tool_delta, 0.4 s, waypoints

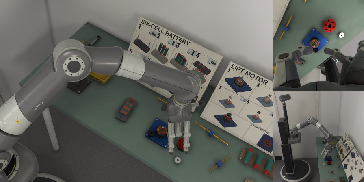R 254 1065 599, 1 100 1, 12 0 -99, 33, tips 0 -29 158, 30 124 157, 0 27 160, -30 124 157. Camera 1984, 8 81 58, 100 -10 0

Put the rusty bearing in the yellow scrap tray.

R476482550500498518501t500500500i500500500m500500500r500499500
